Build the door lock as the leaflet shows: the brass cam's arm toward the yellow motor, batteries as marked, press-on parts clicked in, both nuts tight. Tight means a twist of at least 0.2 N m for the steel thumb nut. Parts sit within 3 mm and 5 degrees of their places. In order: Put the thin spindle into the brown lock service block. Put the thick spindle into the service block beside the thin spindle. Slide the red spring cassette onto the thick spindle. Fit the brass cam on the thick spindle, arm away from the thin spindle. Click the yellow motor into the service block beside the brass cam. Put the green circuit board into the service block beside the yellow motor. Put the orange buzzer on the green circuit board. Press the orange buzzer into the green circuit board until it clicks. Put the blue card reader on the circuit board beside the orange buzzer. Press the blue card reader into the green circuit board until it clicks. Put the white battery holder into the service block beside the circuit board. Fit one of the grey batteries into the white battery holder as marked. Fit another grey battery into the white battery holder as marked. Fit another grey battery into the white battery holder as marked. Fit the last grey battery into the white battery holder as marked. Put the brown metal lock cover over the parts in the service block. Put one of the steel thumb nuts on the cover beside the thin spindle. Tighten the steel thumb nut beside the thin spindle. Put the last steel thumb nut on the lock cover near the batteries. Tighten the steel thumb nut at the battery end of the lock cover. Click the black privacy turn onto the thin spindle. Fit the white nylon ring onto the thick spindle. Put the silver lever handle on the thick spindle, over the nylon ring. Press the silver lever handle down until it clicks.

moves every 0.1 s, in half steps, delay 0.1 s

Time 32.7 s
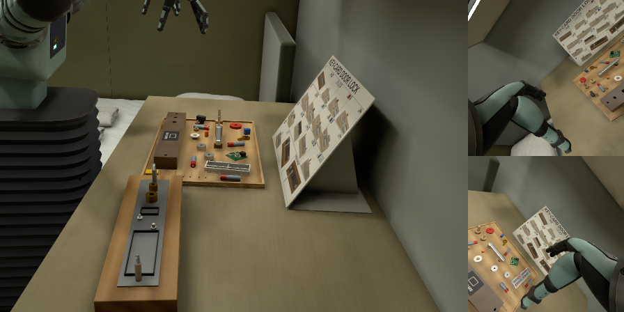C525 R474541509500600500599500514081t513490603i518589604m503590605e423519439 L446544601500600500401500486080t513510603i518411604m503410605e406508670

hold
hold
hold
R498504500 L498504500e496498500
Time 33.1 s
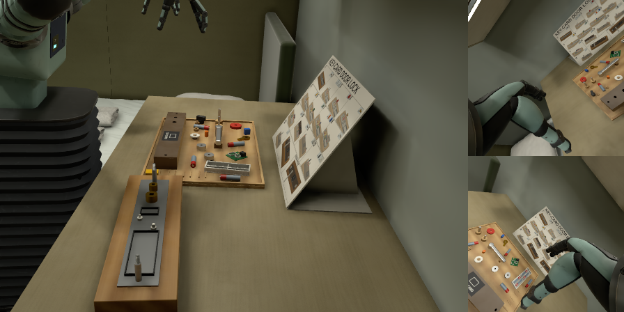C525 R474541508500600500599500514081t513490603i518589604m503590605e423519439 L446544601500600500401500486080t513510603i518411604m503410605e406508670

R500520502e504518500 L500520502e492500501
R500536502e506532500 L500536502e496514500
R500546502500500502500e508542499 L500546502500500502500e500524500
R502550500e510546497 L502550500e502530502
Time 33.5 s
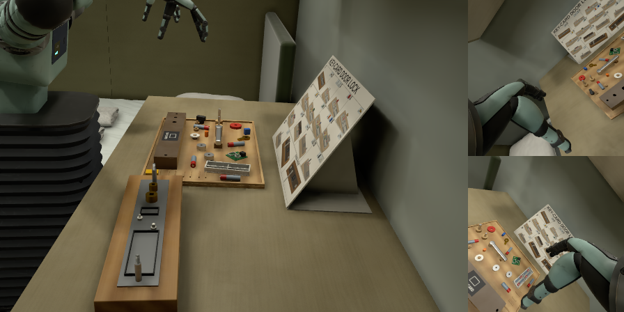C525 R474549509499600500599501514081t513490603i518589604m503590605e424525439 L447552601499600500401499486080t513510603i518411604m503410605e405511671

R500548500e510548497 L500548500e506534502
R496536500e510542499 L496536500e504532502
R494532500e510542499 L494532500e504532502
R494534500e510546499 L494534500e506534502
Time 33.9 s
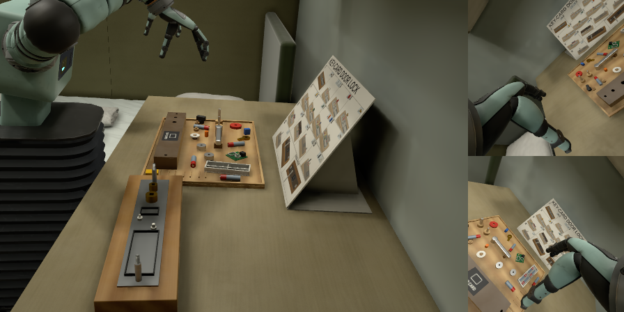C525 R475559509499600500599501514081t513490603i518589604m503590605e425535438 L447563601499600500401499486080t513510603i518411604m503410605e406518671

R494526500e512544499 L494528500e504532502
R494510500500500498500e510534501 L494512500500500498500e498524500
R494498500e506516502 L494498500e496508500
R494494500
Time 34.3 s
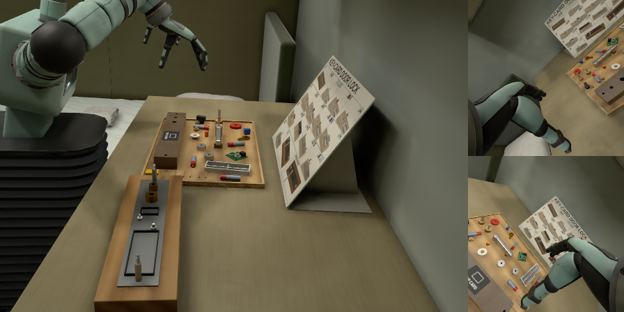C525 R474563509500600500599500514081t513490603i518589604m503590605e427542438 L447567601500600500401500486080t513510603i518411604m503410605e406522671

L494494500
R496500500 L496500500
hold
E493497
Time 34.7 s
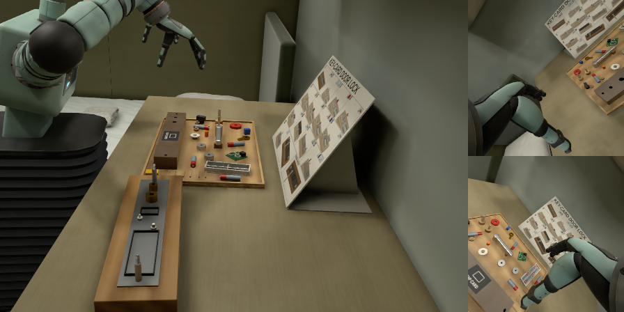C525 R473563509500600500599500514081t513490603i518589604m503590605e426542438 L446566601500600500401500486080t513510603i518411604m503410605e406522671

E471486
E442472
E420461
E417460
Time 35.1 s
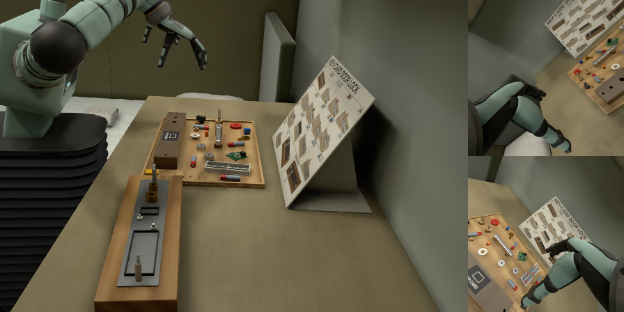C525 R474563509500600500599500514081t513490603i518589604m503590605e426542438 L446566601500600500401500486080t513510603i518411604m503410605e406522671

E437470
hold
hold
hold
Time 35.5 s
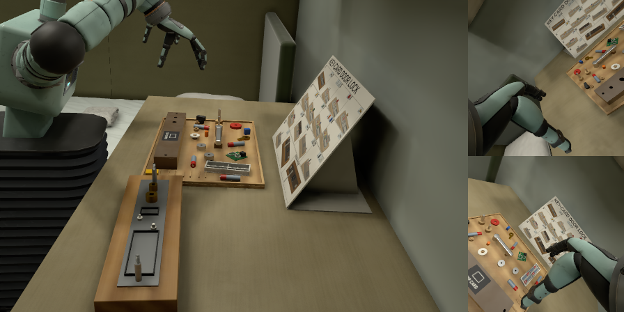C525 R474563509500600500599500514081t513490603i518589604m503590605e427542438 L446566601500600500401500486080t513510603i518411604m503410605e406522671

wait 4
Rm500499500
Ri498500500m500484499
Ri496500500m500463488
Ri496500500m501453468
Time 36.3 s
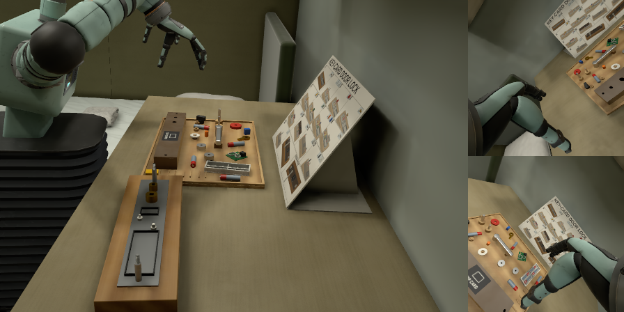C525 R474563509500600500599500514081t513490603i517589604m503579605e427542438 L446566601500600500401500486080t513510603i518411604m503410605e406522671

Ri497500500m502465463
Rm501485473
hold
Rm500499495
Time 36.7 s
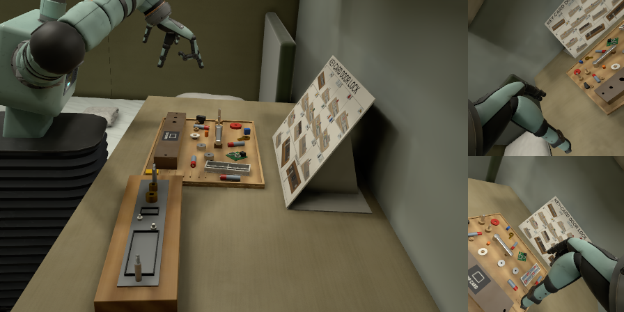C525 R474563509500600500599500514061t513490603i513589604m505537567e427542438 L446566601500600500401500486080t513510603i518411604m503410605e406522671

Rm500500496
R500500504
R512508519504502503500
R532522545510504506500e547508526
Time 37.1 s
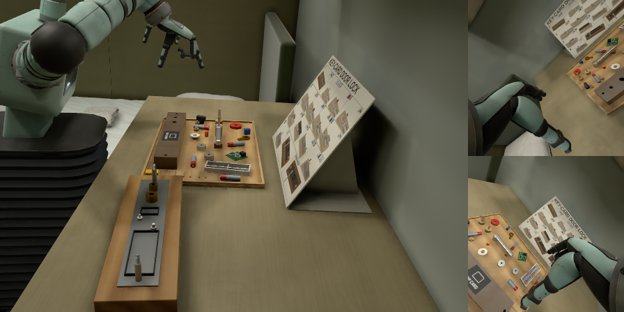C525 R474564510499600501599500514061t513489603i513589604m505537562e429543439 L446566601500600500401500486080t513510603i518411604m503410605e406522671

R549542574513504509500e569508548
R558562601513506512500e585506569
R560582622510508511500e595508593
R553596635504510507500e593502612
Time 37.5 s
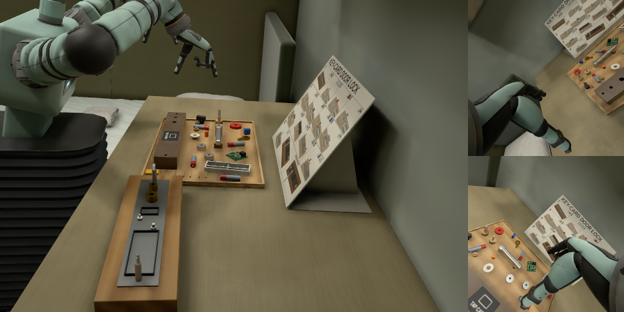C525 R486575528491599509599508510061t513489603i513589604m505537562e447544454 L446566601500600500401500486080t513510603i518411604m503410605e406522671

R538606633496510500500e581496629
R528606621492508493500e563494629
R519594598491504487500e544494621
R514580571490502485500e528498604
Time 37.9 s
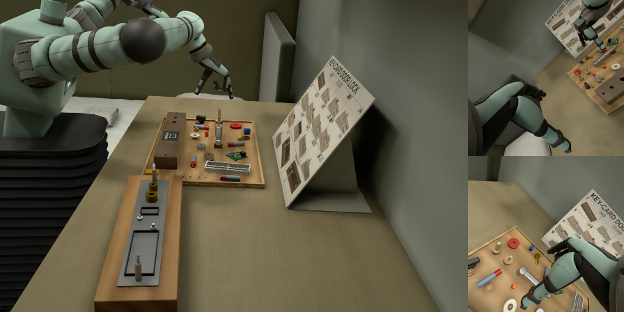C525 R494598555492599505600508503061t513489603i513589604m505537562e461542482 L446566601500600500401500486080t513510603i518411604m503410605e406522671

R510556546491500487500e516498580
R506532526495500491500e507496548
hold
R499500498501500497500
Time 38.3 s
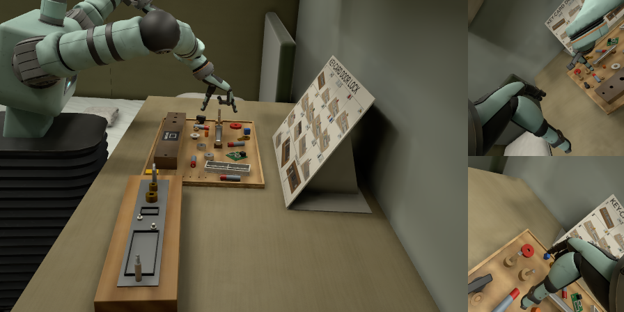C525 R497609564499600500600501502061t513489603i513589604m505537562e462541493 L446566601500600500401500486080t513510603i518411604m503410605e406522671

hold
R497498499
Rt500502501i500498501
Rt500507501i500493501
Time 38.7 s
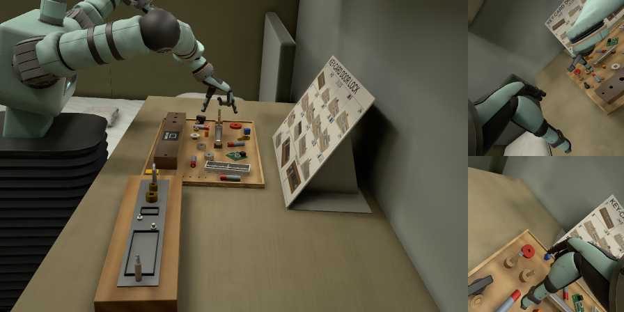C525 R497610564500600500600500502060t513490603i513588604m505537562e463541493 L446566601500600500401500486080t513510603i518411604m503410605e406522671

Rt500512501i500489501
R499496498t500512501i500488501
Ri500492499
Rt500505499i500492499
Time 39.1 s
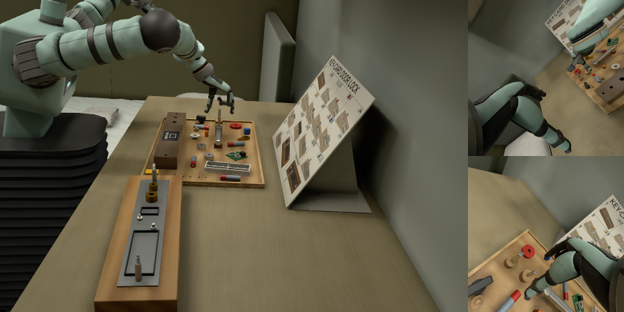C525 R497609564500600500600500502040t513503606i513574606m505537562e463541493 L446566601500600500401500486080t513510603i518411604m503410605e406522671

Rt500503498i500490499
Rt500507499i500488500
Rt500510500i500488500
Rt500511500i500490500
